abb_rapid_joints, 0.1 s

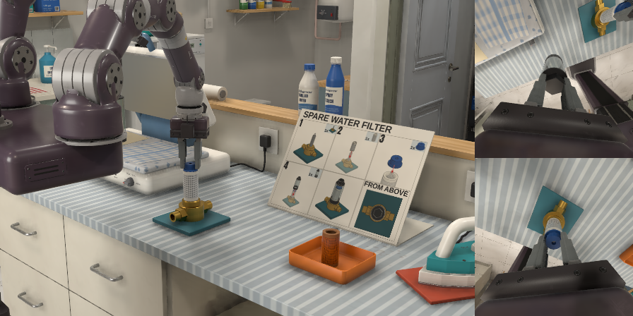R joints -32 48 28 62 0 42 168, 475 68 167, 0 0 -100, 69 -73 0, 28. L joints 19 11 20 107 0 42 133, 394 305 335, 0 0 -100, -46 -89 0, 32. Torso joints 919. Base. Camera -488 -1241 641, 63 73 -27, 76 -65 0
T_ROB_R: MoveAbsJ [-31.7,48.3,28.4,61.6,0.1,41.7,168.2], vmax, fine, tool0;
T_ROB_R: g_MoveTo 28.0;
T_ROB_L: MoveAbsJ [19.3,11.2,19.9,106.6,0.4,42.1,133.0], vmax, fine, tool0;
T_ROB_L: g_MoveTo 32.0;
Set_torso [919.1];
Set_base [0.0,0.0,0.0];

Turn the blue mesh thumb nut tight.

T_ROB_R: MoveAbsJ [-31.8,48.2,28.6,61.7,0.3,41.2,168.1], vmax, fine, tool0;
T_ROB_R: g_MoveTo 43.0;
T_ROB_L: MoveAbsJ [19.3,11.1,19.9,106.6,0.5,42.1,133.0], vmax, fine, tool0;
T_ROB_L: g_MoveTo 0.0;
Set_base [-0.2,0.1,0.0];
